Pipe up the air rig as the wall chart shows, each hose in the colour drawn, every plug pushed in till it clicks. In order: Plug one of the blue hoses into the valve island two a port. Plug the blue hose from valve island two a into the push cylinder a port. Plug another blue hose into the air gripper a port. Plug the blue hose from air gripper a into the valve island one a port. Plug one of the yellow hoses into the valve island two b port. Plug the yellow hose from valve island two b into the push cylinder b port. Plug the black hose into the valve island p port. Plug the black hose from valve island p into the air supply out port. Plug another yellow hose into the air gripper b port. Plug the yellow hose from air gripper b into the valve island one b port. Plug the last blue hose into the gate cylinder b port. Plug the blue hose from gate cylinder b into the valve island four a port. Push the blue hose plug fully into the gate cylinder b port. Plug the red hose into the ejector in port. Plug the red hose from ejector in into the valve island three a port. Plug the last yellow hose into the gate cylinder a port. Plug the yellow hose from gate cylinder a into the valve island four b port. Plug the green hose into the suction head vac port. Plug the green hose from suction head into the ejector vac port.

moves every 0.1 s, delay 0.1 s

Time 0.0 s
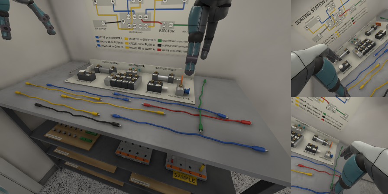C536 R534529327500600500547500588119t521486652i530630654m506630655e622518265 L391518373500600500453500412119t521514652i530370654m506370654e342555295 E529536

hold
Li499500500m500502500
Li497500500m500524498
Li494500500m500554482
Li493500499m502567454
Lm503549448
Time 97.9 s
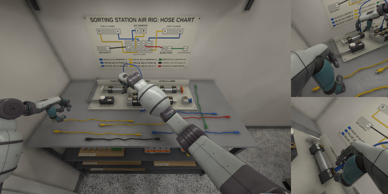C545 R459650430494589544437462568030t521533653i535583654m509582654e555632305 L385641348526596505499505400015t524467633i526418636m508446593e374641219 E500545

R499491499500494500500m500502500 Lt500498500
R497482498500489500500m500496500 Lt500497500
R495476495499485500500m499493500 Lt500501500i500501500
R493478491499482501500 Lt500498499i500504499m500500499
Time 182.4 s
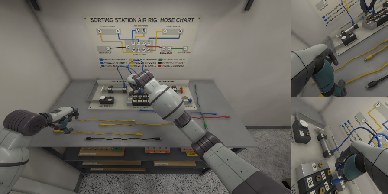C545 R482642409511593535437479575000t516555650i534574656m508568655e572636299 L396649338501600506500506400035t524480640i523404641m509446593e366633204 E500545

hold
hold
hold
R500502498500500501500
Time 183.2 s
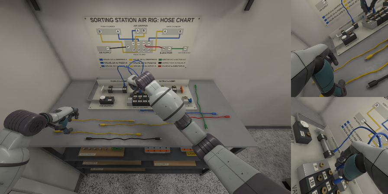C545 R482643408508593536438476574000t516555650i534574656m508568655e573638297 L396649338500600506499506400035t524480640i523404641m509446593e366632204 E500545

R500504497501500503500
R500505497501500503500
R500506496501500503500
R501505496
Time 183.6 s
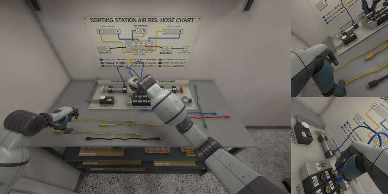C545 R482645407504593537439473574000t516555650i534574656m508568655e574640294 L396649338500600506499506400035t524480640i523404641m509446593e366632204 E500545

R501504497501500502500
R500504499
R500505501500500501500
R500503503
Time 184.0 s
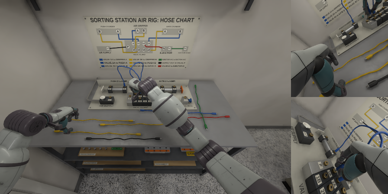C545 R482647406502592538439471574000t516555650i534574656m508568655e575642291 L396649338500600506499506400035t524480640i523404641m509446593e365632204 E500545

R500502503
R499502503
R499502502
R500502502
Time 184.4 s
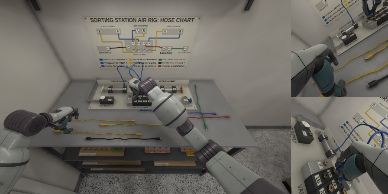C545 R482648407502593538439471574000t516555650i534574656m508568655e574642291 L396649338500600506499506400035t524480640i523404641m509446593e365632204 E500545

R500502503
R500502503
R500502503
R500503503t508514495i497486495
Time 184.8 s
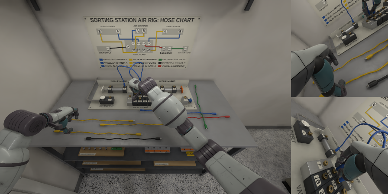C545 R482649408501592538439471574000t516555650i534574656m508568655e574642291 L396649338500600506499506400035t524480640i523404641m509446593e366633204 E500545

R500503503t507510497i498488496m500491495
R500503503t507511496i498487495m500490495 L500500500
R500500500t508515495i497486495m500489494
R500500499i496486495
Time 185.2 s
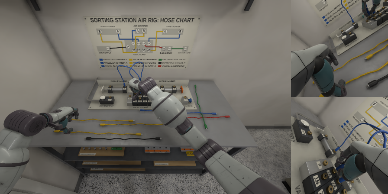C545 R482649409501592538439471574000t516554651i535573655m508568655e574641292 L396649338500600506499506400035t524480640i523404641m509446593e366633204 E500545

hold
hold
hold
hold
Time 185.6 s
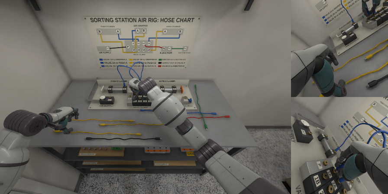C545 R482649409501592538439471574000t516554651i535574655m509568655e574642292 L396649338500600506499506400035t524480640i523404641m509446593e366632204 E500545

R500502501t507511496i497488496m500491495
R500503502t507510497m500491496
R500503502t507511496
R500504502t507514496i497487496m499490495
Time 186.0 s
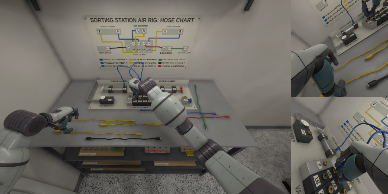C545 R482649409501592538439470574000t516554651i535574655m509568655e574642292 L396649338500600506499506400035t524480640i523404641m509446593e365633204 E500545

R500506501t507516494i497486495m499488494
R500507500t507517494i496485495
R500507500
hold
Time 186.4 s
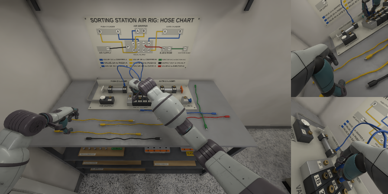C545 R482650409501592538439470574000t516554651i535573655m510568655e574642292 L396649338500600506499506400035t524480640i523404641m509446593e365633204 E500545

hold
hold
hold
R502506499506500504500
R503507497512499508500
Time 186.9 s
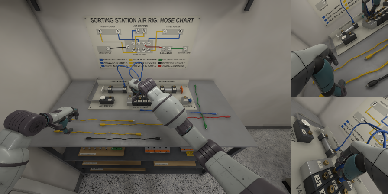C545 R482650409501592538439470574000t516554651i535573656m510568655e574642292 L396649338500600506499506400035t524480640i523404641m509446593e365633204 E500545

R503509496510499507500
R502509499
R500510502
R500512502
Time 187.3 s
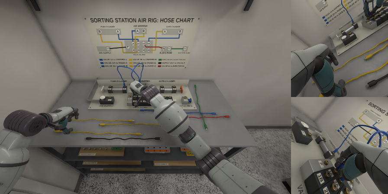C545 R482651409493587549442456569000t516555651i535573656m510568655e576647284 L396649338500600506499506400035t524480640i523404641m509446593e365633204 E500545

R500514501
R500515501
hold
hold
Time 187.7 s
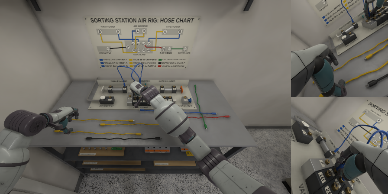C545 R482652409493586550442456568000t515555650i535573656m510568655e576647283 L396649338500600506499506400035t524480640i523404641m509446593e365633204 E500545

hold
hold
R501505502t508513495i497486495m498489494 Lt500497494i501503495
R501500502t507500499i498494497m499498497 Lt501493493i502507494
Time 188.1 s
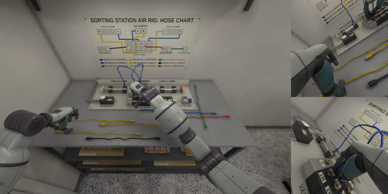C545 R482652409493586550442456568000t515555650i535573656m510568655e576647283 L396649338500600506499506400034t524480640i523404641m509446593e365633204 E500545

R500500502t506486502i499504499m500508499 Lt501490495i502509495
Rt506481503i499506499m500512500 Lt500490498i501510498
Rt504482503i499506500m500513501 Li501506499
R501499499t503483502i499505499m500510500 Li501505500
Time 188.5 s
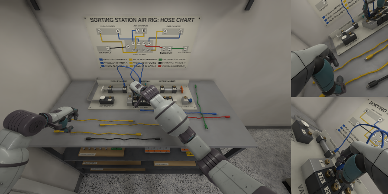C545 R482652408494587549442457569012t520545652i535578655m509577654e577647283 L396649337500600506499506400018t524469634i525415635m509446593e365632203 E500545

Rt502486502i499502500 Lt500499500i500505500
R501502500t502487502i499500500 Li500504500
R500495500499495500500t502489502 Lt500498500
R499486499499490500500t502489502i500499500m500500501 Lt500497500
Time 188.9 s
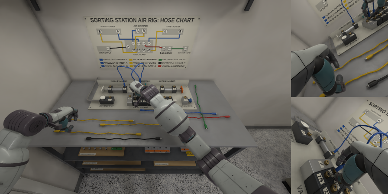C545 R482651408494587549441457568025t521537652i533581655m509584654e577647284 L396649338500600506499506400013t524467633i526420635m509446593e366632204 E500545

R497479497499485500500m500499501 Lt500499499i500502499
R493477494499482501500t499504500m500498501 Lt501496498i501505498m500500498
R490480490499481501500t498508499m500498500 Lt500498500i500500501m499500500
R488485487499480501500m500498499 Lt500498500i500502500
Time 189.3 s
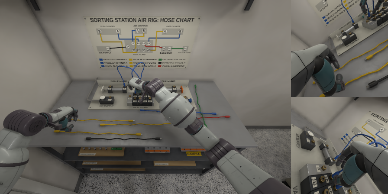C545 R480642406484587546428458555031t523530654i534580655m509583655e586639291 L396649338500600506499506400008t524463632i527423634m509446592e365632204 E500545

R487489485499480501500m500498499 Lt500500501i500497501m500500501
R490490482499481501500t500502500 Li500498500
R494490470498487500500m500498500
R499488456498493499500m500499500
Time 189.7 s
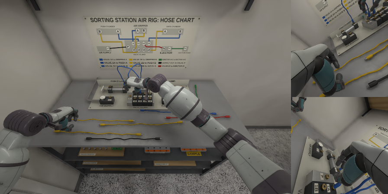C545 R475637399473587541416458534025t521535653i534580655m509580654e595629298 L396649338500600506499506400009t524463633i526421635m509446592e366632204 E500545

R505488447499495494500
R512488447499494490500 L500500499
R521488452499493488500
R529489458499493489500
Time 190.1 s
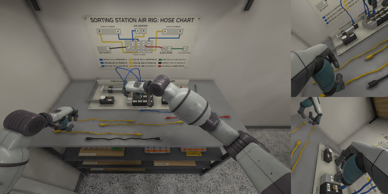C545 R478632379478590539410466528024t521536653i534580655m509580654e604627295 L396649338501600506499506400009t524463633i526421635m509446592e366633204 E500545

R539491466498494491500
R547493474498495492500
R552494481498496493500
R553494485499497494500
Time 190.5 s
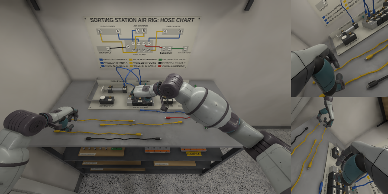C545 R495629366487592537405478521024t521536653i534580655m509580654e619619291 L396649338501600506499506400009t524463633i526421635m509446592e366632204 E500545

R554494487499497494500
R554494487498497494500
R554494487498497494500
R554495487499497494500 L500502500
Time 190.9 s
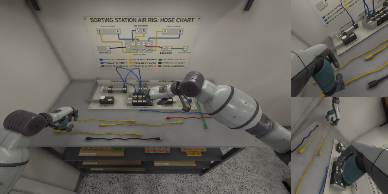C545 R517626360493593536402486517024t521536653i534580655m509580654e637609282 L396649338501600506499506400009t524463633i526421635m509446592e366633204 E500545

R554495487499497494500 L500512500
R554494487499497495500 L500523499499501500500
R553494487499497495500 L500532499
R553494487499497494500 L500535500500501501500
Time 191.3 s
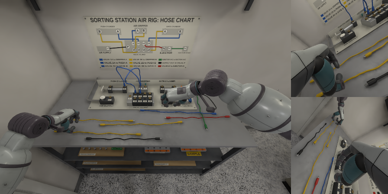C545 R539624355498593536401493513024t521536653i534580655m509580654e652596269 L396655338501600506498506400009t524463633i526421635m509446592e367633202 E500545

R549495488499498494500 L500533500500501501500
R544495490499498495500 L500528500
R537496491499498496500 L500522499
R529497493499498497500 L500516499
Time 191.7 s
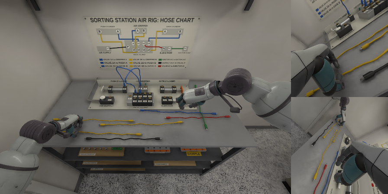C545 R559622350504593536400500509024t521536653i534580655m509580654e663582256 L396668338500600505497505400009t524463633i526421635m509446592e370636199 E500545

R517498496 L500508500
hold
hold
hold
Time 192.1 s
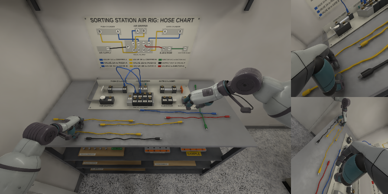C545 R565621349505593536400502508024t521536653i534580655m509580654e666576251 L396671338500600505497505400009t524463633i526421635m509446592e371637198 E500545

hold
L500502500
hold
L500503500
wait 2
Rt500496500i500503500m500504500 Lt500497501i500503500
Rt500493500i500507500m500508500 Lt500495501i500505501
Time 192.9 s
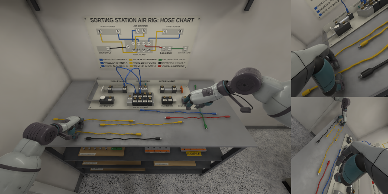C545 R565621349505593535400502508024t521536653i534580655m509580654e666576251 L396671338500600505497505400009t524462633i526421635m509446592e371637198 E500545

Rt500490500i500510500m500510500
L499503501i500505500
Lt500498500i500505500
Lt500498500i501505500
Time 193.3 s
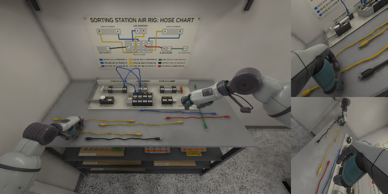C545 R565621349505593535400502508042t521527653i534589655m509589654e666576251 L396671338500600505497505400002t524458633i527426635m509446592e371637198 E500545

Lt500498500i501505500
Lt500497500i500504500
Lt500497501i500504501
Lt500497501i500504501
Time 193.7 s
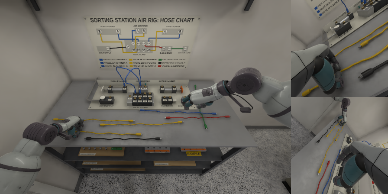C545 R565621349505593535400502508044t521526653i534590655m509590654e666576251 L396671338500600505498505400000t524456633i528432635m509446592e371637198 E500545

Lt500496500i500504500
Lt500496500i501504499
L500504499t500499500i500502500
Lt501492496i502508496m500500499
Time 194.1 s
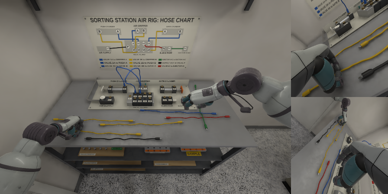C545 R565621349505593535400502508044t521526653i534590655m509590654e666576251 L396671338500600506498506400000t524454634i528434636m509446592e371637198 E500545

Lt502484491i503516490m500500496
Lt504477486i505522485
Lm500500496
Lm500500496
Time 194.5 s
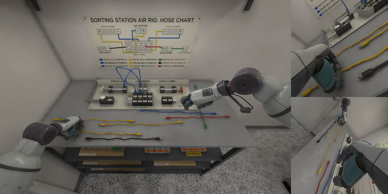C545 R565621349505593535400502508044t521526653i534590655m509590654e666576251 L396671338500600506498506400000t525453633i528434635m509446589e371637198 E500545

L501496499m500500496
L502482500m500500496
L504468501500500498500m500500496
L508462502499500495500t504477486m500500496
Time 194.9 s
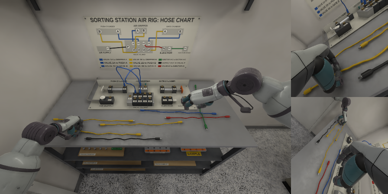C545 R565621348505593535400502508044t521526653i534590655m509590654e666576251 L397668337500600505498505400000t524453634i528435636m509446585e371636199 E500545

L510465503497500490500m500500496
L512469504496501486500m500499497
L513471505495500482500
L515469505495500481500m500499499e500502520
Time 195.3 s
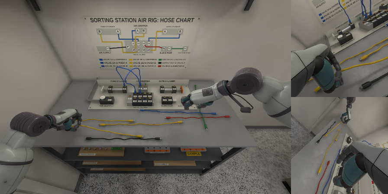C545 R565621349505593535400502508044t521526653i534590655m509590654e666576251 L401653339512599503498503400000t524453634i528435636m509445580e367634205 E500545

L517466505495501481500i505522484e501504522
L519465505495501481500
L519466505495500481500
L518465506495500481500
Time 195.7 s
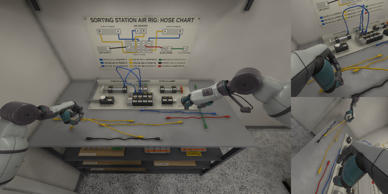C545 R565621348505593535400503508044t521526653i534590655m509590654e666576251 L409640340538592496497497400000t524453634i528435636m509444579e367635213 E500545

L518466505495501481500
L519467505495501481500
L519467505495500481500
L519467505495500481500
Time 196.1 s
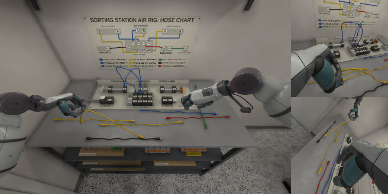C545 R565621348505593535400503508044t521526653i534590655m509590654e666576251 L418625342561579490495491400000t524453634i528435636m509444579e368636222 E500545

L520468505495501481500e514510521
L521470505495501480500
L526473505496500483500
L534474504497500487500
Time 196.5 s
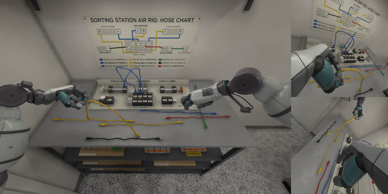C545 R565621349505593535400503508044t521526653i534590655m509590654e666576251 L427611344580558485491486401000t524453634i528435636m509444579e373640231 E500545

L542474503498500491500
L547477503498500492500e518509522
R495504503 L550481503498500493500e521510522
R484510507 L551482504499500493500e523510522
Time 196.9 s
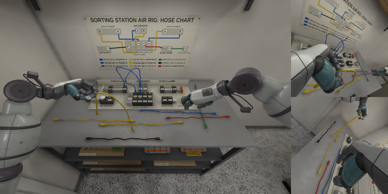C545 R565621349505593535400503508044t521526653i534590655m509590654e666576251 L444600346587545483489484402000t524453634i528435636m509444579e379643240 E500545

R473516512 L550482506499500493500e524510524
R465519515501500500500 L549486510498500492500e527511525
R461521516 L538497519498499494500e526509523
R460521516 L520511532500499497500
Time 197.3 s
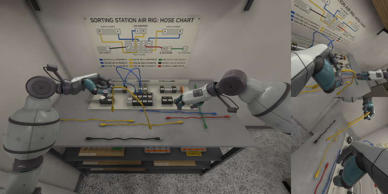C545 R555627353505593535400502508044t521526653i534590655m509590654e660586259 L465592348591536481487483402000t524453634i528435636m509444579e389647250 E500545

R461520515 L503522540
R464519514 L494528539
R470516512501500501500 L492525533
R476513509 L493520527500499500500
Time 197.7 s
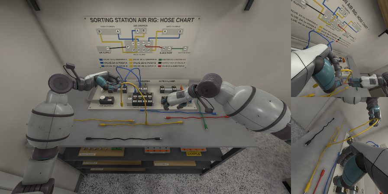C545 R539635359505593536400503508044t521526653i534590655m509590654e649599271 L470599362592534481486483402000t524453634i528435636m509444579e395648257 E500545

R485508506 L495513518
R493503503501500500500 L498506508
R498501500
hold
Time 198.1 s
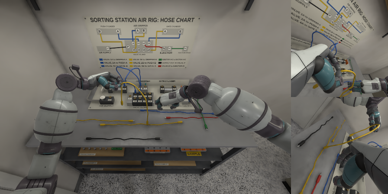C545 R532639362505593536400502508044t521526653i534590655m509590654e644604275 L467605370592533481486483402000t524453634i528435636m509444579e396647260 E500545

hold
hold
hold
L499501501
